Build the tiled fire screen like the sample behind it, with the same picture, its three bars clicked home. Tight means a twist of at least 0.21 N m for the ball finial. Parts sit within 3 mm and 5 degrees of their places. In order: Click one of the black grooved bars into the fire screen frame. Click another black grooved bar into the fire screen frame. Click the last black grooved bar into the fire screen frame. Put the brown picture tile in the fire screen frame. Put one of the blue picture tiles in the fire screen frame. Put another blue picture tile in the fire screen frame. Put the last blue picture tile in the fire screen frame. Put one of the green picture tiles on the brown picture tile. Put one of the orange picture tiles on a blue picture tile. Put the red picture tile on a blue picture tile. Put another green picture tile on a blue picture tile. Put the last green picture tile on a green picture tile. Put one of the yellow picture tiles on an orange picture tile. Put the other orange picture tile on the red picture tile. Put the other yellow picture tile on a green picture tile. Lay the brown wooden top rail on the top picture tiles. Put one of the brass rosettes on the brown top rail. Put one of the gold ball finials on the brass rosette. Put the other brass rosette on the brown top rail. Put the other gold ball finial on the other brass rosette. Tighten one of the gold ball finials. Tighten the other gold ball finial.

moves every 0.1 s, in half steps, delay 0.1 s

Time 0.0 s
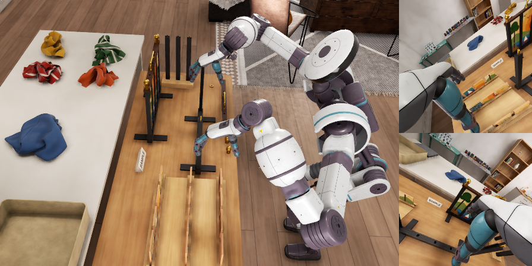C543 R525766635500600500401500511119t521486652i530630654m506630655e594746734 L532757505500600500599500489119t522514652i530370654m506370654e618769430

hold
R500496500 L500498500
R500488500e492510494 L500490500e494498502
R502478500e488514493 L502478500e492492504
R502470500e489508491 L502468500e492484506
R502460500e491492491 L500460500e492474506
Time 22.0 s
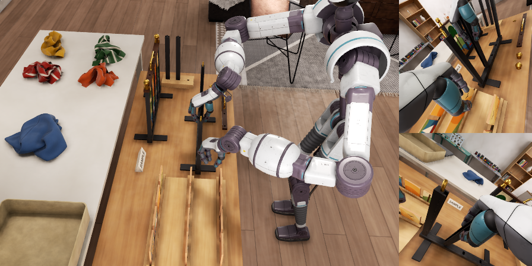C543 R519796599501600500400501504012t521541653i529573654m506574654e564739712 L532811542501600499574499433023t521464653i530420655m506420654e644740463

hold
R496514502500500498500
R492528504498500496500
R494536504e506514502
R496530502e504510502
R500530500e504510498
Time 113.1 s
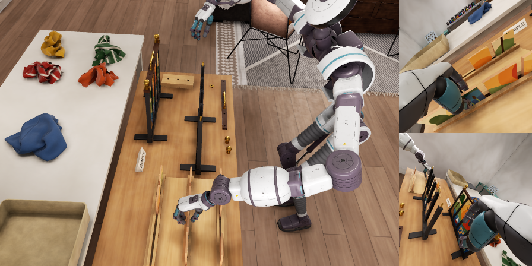C543 R519754722488599488436483425041t521527653i530588655m506588654e630728812 L508841487497600499600503497015t522460653i530425655m506425655e641746475

Lt500495500i500507500m500506500
Lt500495500i500507499m500506499
Lt500496499i500505498m500502499
Lt501489496i499508497m500503498
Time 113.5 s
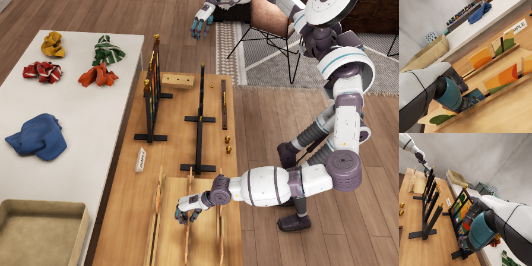C543 R519754722488599488436483425041t521527653i530588655m506588654e630728812 L508841487497600499600503497005t521457654i530432656m505431655e641746475

Lt502481493i499512495m501504497
Lt502480493i499513495m501506497
Lt502480493i500515494m501507497
hold
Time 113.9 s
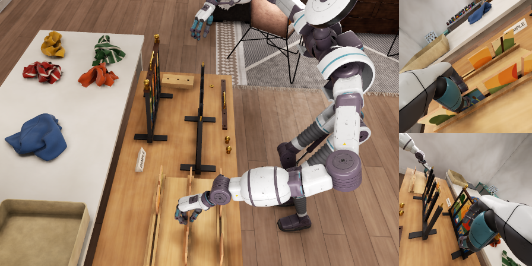C543 R518754722489599488436483425041t521527653i530588655m506588654e630728812 L508841487497600499600503497003t522455653i530432655m506431654e641746475

hold
L500478500
L502458500
L512436502
L532432505
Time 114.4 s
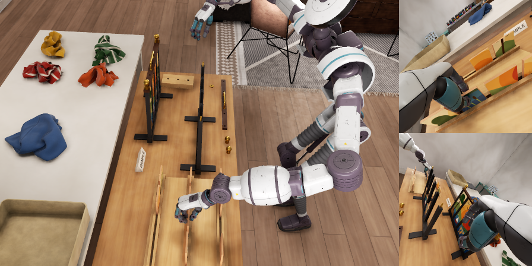C543 R518754722489599488436483425041t521527653i530588655m506588654e630728812 L507838487497600499600503497003t522455653i531433655m506432655e642745475

L556424507
L571420512
L578424517
L575430525
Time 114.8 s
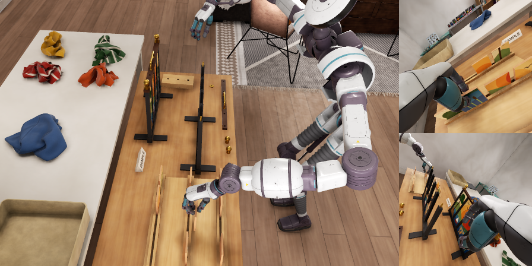C543 R518754722489599488436483425041t521527653i530588655m506588654e630728812 L517823489497600499600503497003t522455653i531433655m506432655e654739472

L563434545502500498500
L554434564
L541434584
L529436594
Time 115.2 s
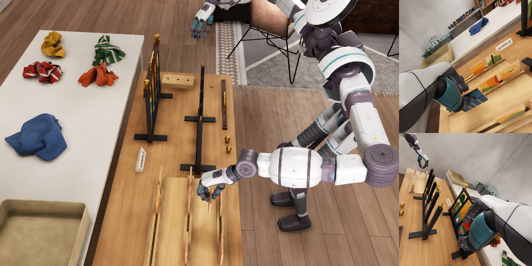C543 R519754722489599488436483425041t521527653i530588655m506588654e630728812 L530809497496600500600504497003t522455653i531433655m506432655e667733470

L519440603
L513444606
L506446607
L502448608e460500499
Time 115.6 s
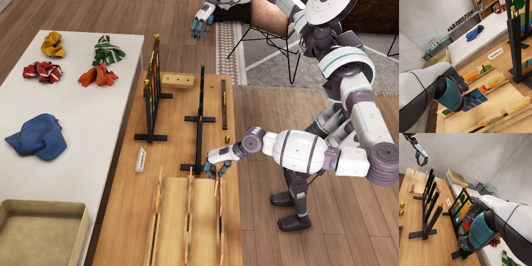C543 R519754722489599488436483425041t521527653i530588655m506588654e630728812 L535797516496600500600504497003t522455653i531433655m506432655e669731470

L500450608502500500500e451498502
L498452609e440500504
L495454611e426502508
L494454610
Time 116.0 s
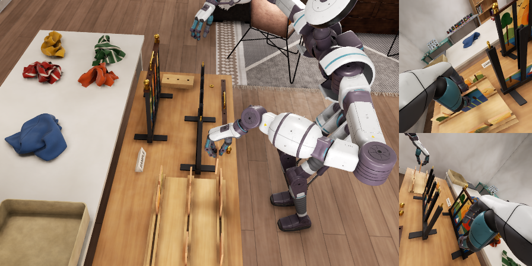C543 R519754722489599488436483425041t521527653i530588655m506588654e630729812 L535787538496600500600504497003t522455653i531433655m506432655e659731471

L492456610
L492456610
L492456610
L492454610
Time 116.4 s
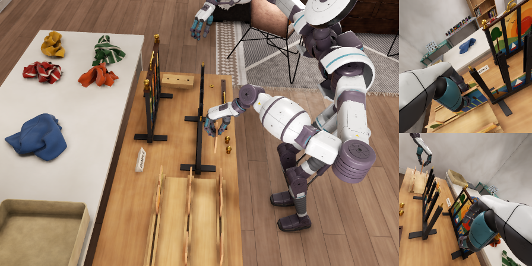C543 R518754722489599488436483425041t521527653i530588655m506588654e630729812 L534778560496600501600504497003t522455653i531433655m506432655e642732474

L492454610e392486537
L492456610
L492456610
L491460612t503480493i498514495
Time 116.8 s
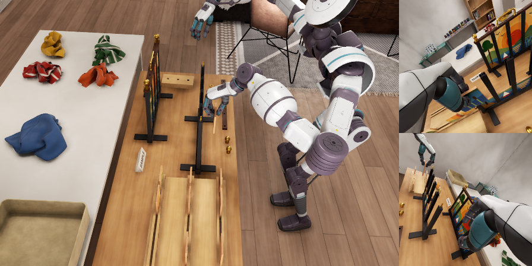C543 R518754722488599488436483425041t521527653i530588655m506588654e630728812 L532769582496600501600504497003t522455653i531433655m506432655e620730481

L489458612e390476565
L489460612e393472571
L487460611e395474580
L487462611e400474587
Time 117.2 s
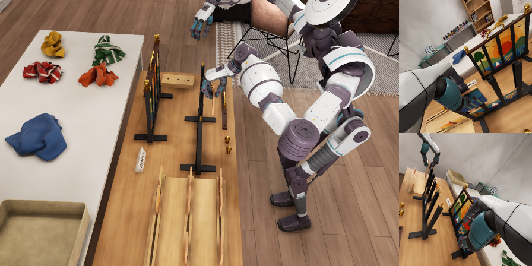C543 R518754722489599488436483425041t521527653i530588655m506588654e630729812 L531761604496600501600504497003t522455653i530433655m506432655e598726495

L485466611e408470588
L485470613e413470593
L483470615502500502500e418476602
L483472615e426476603
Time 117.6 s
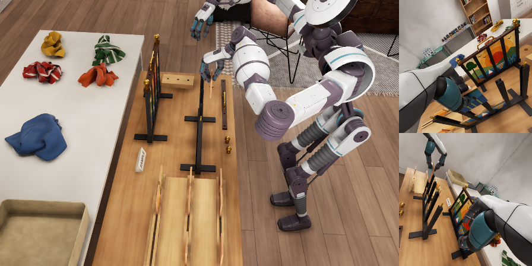C543 R518754722489599488436483425041t521527653i530588655m506588654e630729812 L528754627497600501600503497003t522455653i530433655m506432655e579721513

L481476614e434474602
L477480614
L475486611
L474492605
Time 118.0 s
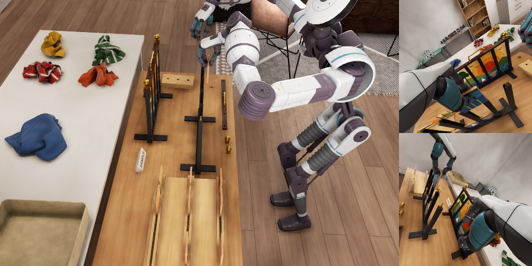C543 R519754722489599488436483425041t521527653i530588655m506588654e630728812 L524749650496600501600504497003t522455653i530433655m506432655e565716535

L478496583e469488578
L484498556
L492498525
L499500508
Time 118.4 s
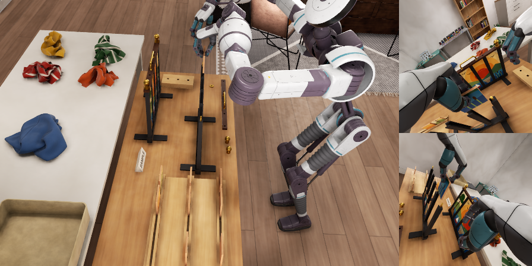C543 R518754722489599488436483425041t521527653i530588655m506588654e630728812 L520748668496600501600504498003t522455653i530433655m506432655e558714552

hold
hold
hold
hold
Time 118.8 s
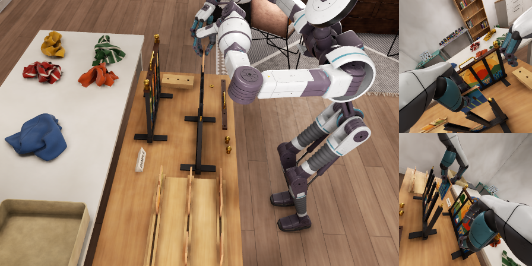C543 R519754722489599488436483425041t521527653i530588655m506588654e630728812 L520749669496600501600504497003t522455653i530433655m506432655e558714553

hold
L500498498
hold
hold
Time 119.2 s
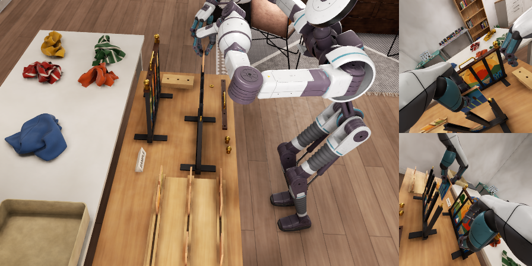C543 R519754722489599488436483425041t521527653i530588655m506588654e630728812 L520749669496600501600504497003t522455653i530433655m506432655e558714553

hold
L499508494504498501500
L500516490506498499500
L498520486508498499500
L500518488510500500500
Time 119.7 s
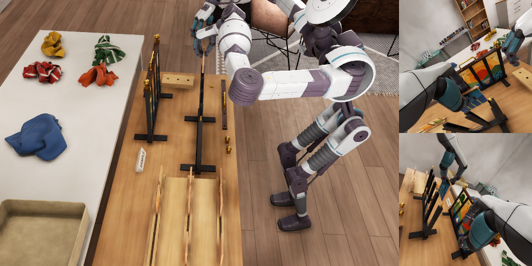C543 R519754722488599488436483425041t521527653i530588655m506588654e630728812 L520750668496600503600504498003t522455653i530433655m506432655e558716551

L499518492512500500500
L501516496514500500500
L500516500
L500518500
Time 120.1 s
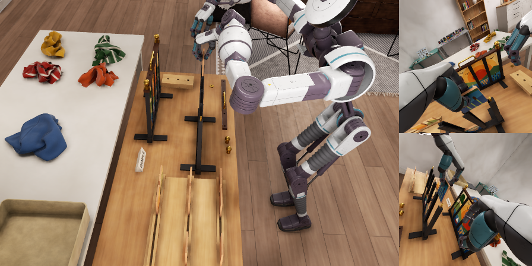C543 R518754722488599488436483425041t521527653i530588655m506588654e630728812 L520754666496599511600504499003t522455653i530433655m506432655e559722546

L500512500
L501508496498500500500
L502506500492500501500
L501506506488500500500e490480523
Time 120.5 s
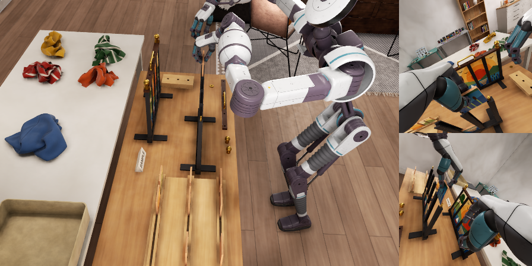C543 R518754722489599488436483425041t521527653i530588655m506588654e630728812 L520756666496599513600504499003t522455653i530433655m506432655e560724545

L500510512486500500500
L500514514486500500500
L500516512490500500500
L501520508494500501500
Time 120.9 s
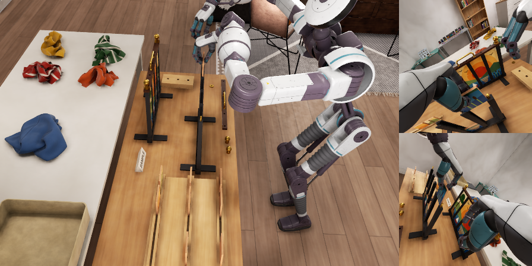C543 R518754722488599488436483425041t521527653i530588655m506588654e630729812 L520759668496600504600504499003t522455653i530433655m506432655e558721550

L501514504
L502506502498500500500
hold
hold
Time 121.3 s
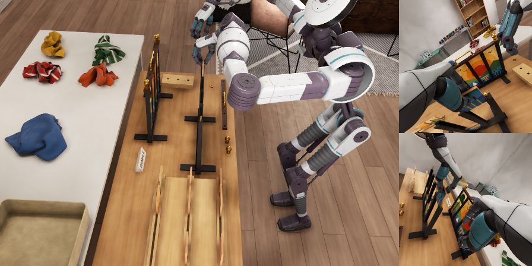C543 R518754722489599488436483425041t521527653i530588655m506588654e630729812 L520762669495600501600505499003t522455653i530433655m506432655e557722553

hold
L500518500
L500542500e501520496
L500574500e501536496
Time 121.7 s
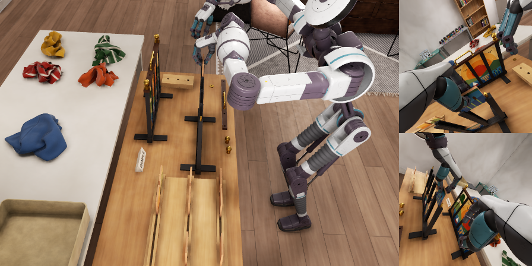C543 R519754722488599488436483425041t521527653i530588655m506588654e630729812 L520762669495600501600505499003t522455653i530433655m506432655e557722553

L500590500e501546496
L502606500e501560496
L502608500e503560496
L502608500e504560499
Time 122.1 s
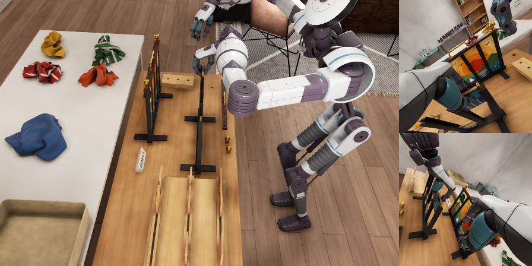C543 R518754722489599488436483425041t521527653i530588655m506588654e630729812 L520780669496600500600504499003t522455653i530433656m506432655e557731552

L502606500e506560499
L502608500e508562501
L502610500e508560501
L502610500e510562504
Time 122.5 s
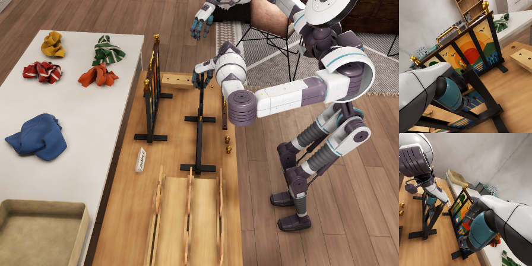C543 R518754722488599488436483425041t521527653i530588655m506588654e630728812 L520801669496600500600504498003t522455653i530433656m506432655e558743552

L502608502e510560504
L502594502e509550506
L502580500e508540503
L502556500
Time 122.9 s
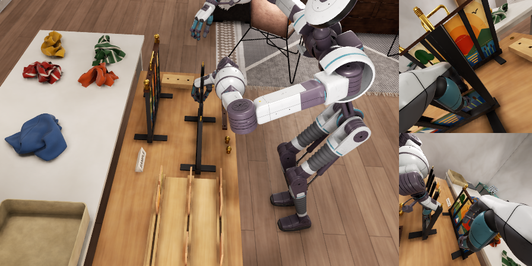C543 R518754722489599488436483425041t521527653i530588655m506588654e630728812 L520823669496600500600504498002t522455653i530433656m506432655e560754553

L502538500t503485495i499511496m500504498
L502518500t501495499i500504499m500502500
Lt500501500i500499500m500499500
hold
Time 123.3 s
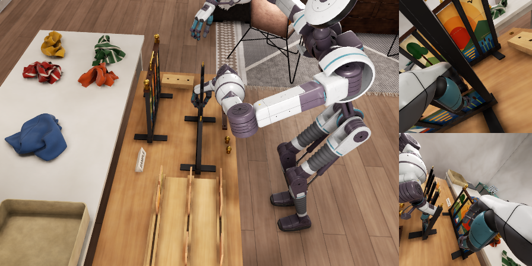C543 R518754722489599488436483425041t521527653i530588655m506588654e630729812 L521831669495600500600505498003t522455653i530432656m506431655e561759554

Lt500501500
Lt500501500i500500499m500500499
Lt500503500i500498500m500497500
Lt500506500i500493499m500493500
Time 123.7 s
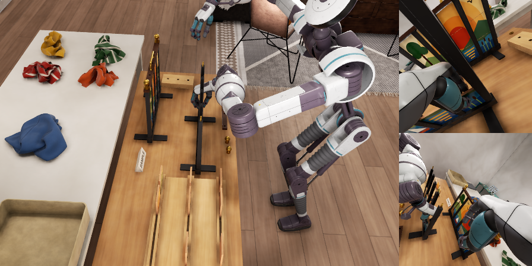C543 R518754722489599488436483425041t521527653i530588655m506588654e630729812 L521831669495600501600505498007t522457653i530430656m506429655e561759554

Lt500504500i500491499m500494500
Lt500501500i500495499m500497500
Li500499500
Li500502500m500501500
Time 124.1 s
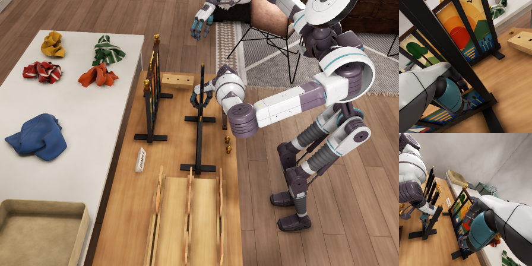C543 R519754722488599488436483425041t521527653i530588655m506588654e630729812 L521831669496600501600504498017t522461653i530423655m506423655e561759554

Lt500499500
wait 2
L500478500t500503500i500497500m500497500
L500456500t500504500i500496500m500496500
L502444500e493468495
L512452500e495470495
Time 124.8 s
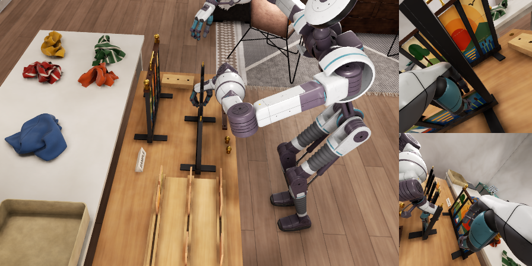C543 R518754722489599488436483425041t521527653i530588655m506588654e630729812 L521827669495600500600505498020t521462653i530422655m506422655e560758553

L536462500e497480495
L563470498e501492494
L575478499e501498496
L571472498e498494498
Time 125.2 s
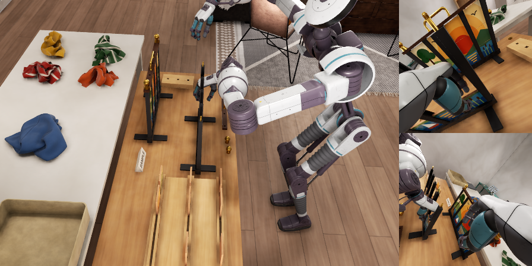C543 R518754722489599488436483425041t521527653i530588655m506588654e630728812 L527819669495600501600505498023t521464653i530420655m506420655e560754552

L567454497e496484499
L564426495e494468499
L556402491e492452497
L547394486e493446495
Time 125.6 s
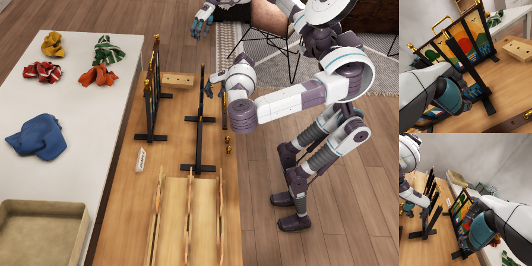C543 R518754722488599488436483425041t521527653i530588655m506588654e630728812 L541810668495600501600505498023t521464653i530420655m506420655e560750551

L530394477e497442483
L510398465e503440468
L484406449e515442448
L464412435e526446431
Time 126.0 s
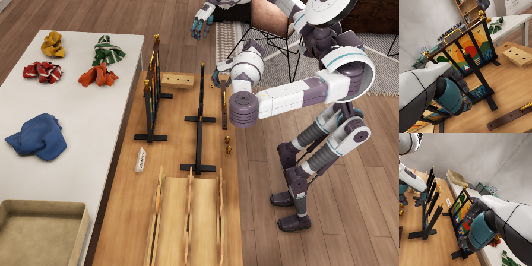C543 R519754722488599488436483425041t521527653i530588655m506588654e630728812 L548789663495600501600505498023t521464653i530420655m506420655e559740548

L446424424e536454419
L434436420e541464416
L427450419e544474420
L423456418e545480426
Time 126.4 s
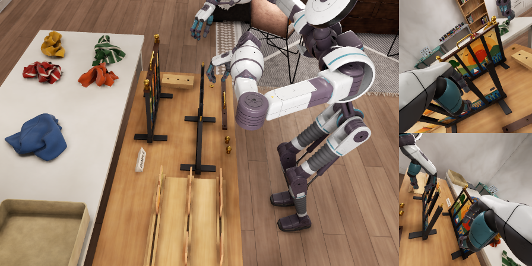C543 R519754722488599488436483425041t521527653i530588655m506588654e630729812 L538774649496600501600504498023t521464653i530420655m506420655e565730533

L419464417500502500500e546486435
L415470417e545490441
L415476417500500500500e542490446
L415480417
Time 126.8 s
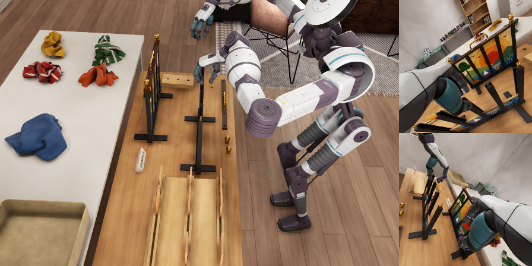C543 R519754722488599488436483425041t521527653i530588655m506588654e630729812 L522766633496600501600504497023t521464653i530420655m506420655e574727519

L417492415500500500500
L417500413
L422512408e535510461
L427522406e535510463
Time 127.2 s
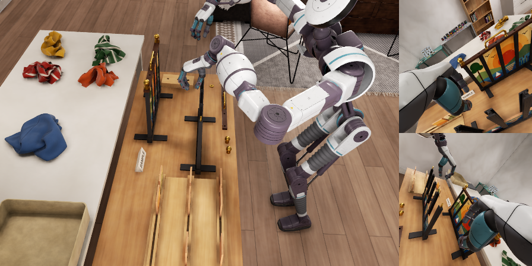C543 R519754722488599488436483425041t521527653i530588655m506588654e630728812 L505764616497600500600503497023t521464653i530420655m506420655e581728511

L432534407e534518465
L438544408e531524471
L444558409e531528473
L452566411e531532475
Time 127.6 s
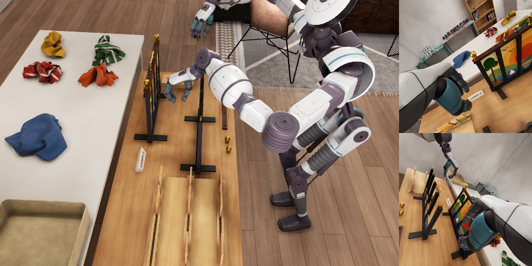C543 R519754722488599488436483425041t521527653i530588655m506588654e630729812 L490770598497600500600503498023t521464653i530420655m506420655e587731504

L458574414e533534473
L465580417e530534477
L471586420500500500500e528534480
L474590425e527534482
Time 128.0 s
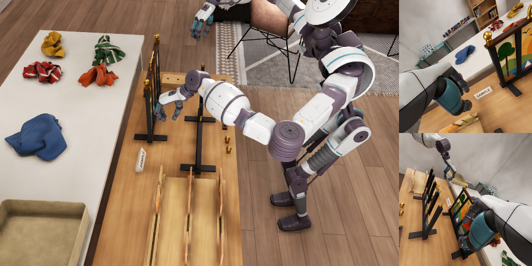C543 R519754722488599488436483425041t521527653i530588655m506588654e630729812 L481784580497600500600503497023t521464653i530420655m506420655e593737499

L480594428e527536484
L483598430e527538486
L487598433e524536488
L489602433e522536491
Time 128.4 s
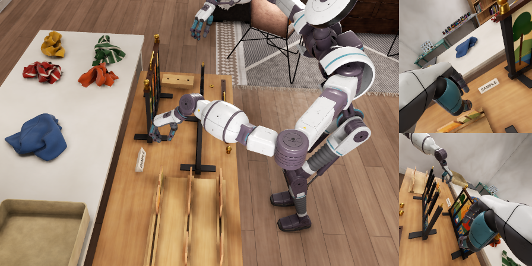C543 R519754722488599488436483425041t521527653i530588655m506588654e630728812 L477803565498600500600502497023t521464653i530420655m506420655e598744496

L491600436e519534493
L490592439500502502500
L492574452
L495552467
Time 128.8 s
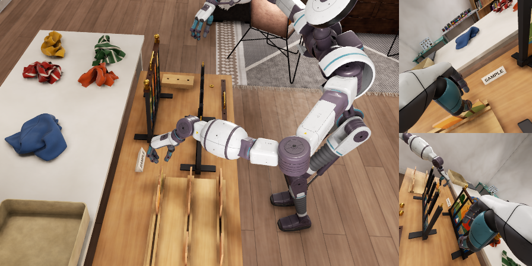C543 R519754722488599488436483425041t521527653i530588655m506588654e630728812 L475823552497600500600503497023t521464653i530420655m506420655e602751495

L497526483
hold
hold
hold
